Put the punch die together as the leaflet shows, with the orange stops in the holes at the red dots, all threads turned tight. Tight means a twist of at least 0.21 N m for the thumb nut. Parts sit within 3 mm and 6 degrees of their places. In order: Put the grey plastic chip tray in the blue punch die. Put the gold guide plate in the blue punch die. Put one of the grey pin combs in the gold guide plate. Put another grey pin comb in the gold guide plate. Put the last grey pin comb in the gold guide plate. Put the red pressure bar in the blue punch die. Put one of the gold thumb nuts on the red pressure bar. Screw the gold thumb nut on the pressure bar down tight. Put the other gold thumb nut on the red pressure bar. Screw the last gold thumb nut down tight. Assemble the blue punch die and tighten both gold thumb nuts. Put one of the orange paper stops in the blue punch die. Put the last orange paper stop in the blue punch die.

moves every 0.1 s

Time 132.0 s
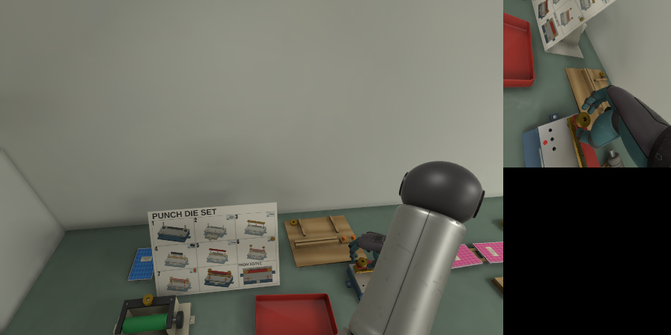C537 R593682362501600500418500557036t515521624i524572625m507572625r490540566l478539559e571561317

R499499496500431501500t500504500i500495500m500495500e508531523
R500499497500431500500t500504500
R500499498500438500500t500504500i500494500e490526526
R500499499499459500500t500503500i500494500m500495500
R499499499499480501500t500503500i500494500m499500500
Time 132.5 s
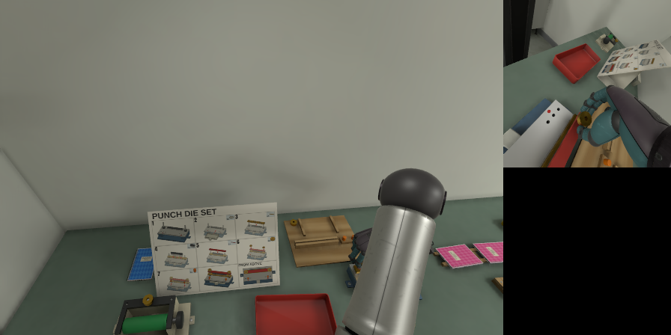C537 R593682361500600500403500474025t515526624i524565626m507566625r490540566l478539559e570572326

Rt500503500i500497500m500501500
Rt500504499i499497499m500498499
Rt501511497i498494498m500494498r500500497l500500498
R499499499500507500500t501508498i499495498m500495499l501500497
R499499500500528500500t501509498m500495499r500500497
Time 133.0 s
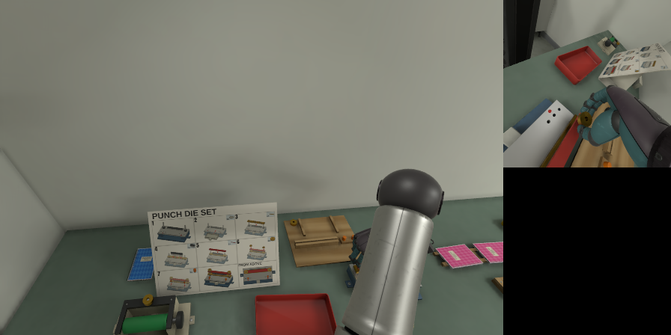C537 R593682361500600499403499477022t515527624i524564625m506565625r490540563l479539557e570573327

R499499500501550499500t501510497i499494498r500500497l501501497
R499499500501563500500t501512497m500494498r500500497
R499499500501568500500t501513497i499494498l500501498
R499499501500569500500t501514497i499493498m499493498r500500497l500500498
R499498501500569500500l500501498e488469477
